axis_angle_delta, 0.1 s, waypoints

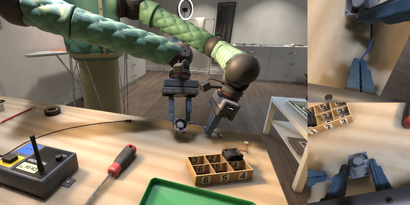R 808 264 848, 52 -16 -84, -22 -97 5, 39. L 833 356 805, -11 -32 -94, -95 33 0, 1. Camera 1285 55 1097, -90 24 -36, 25 97 0

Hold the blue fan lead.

right position: 0.6 -0.1 -0.1; rotation: 0.22 0.97 0.11 13.7; gripper: 2.9
left position: -0.7 0.2 0.4; rotation: -0.69 0.16 0.70 7.6; gripper: 0.0
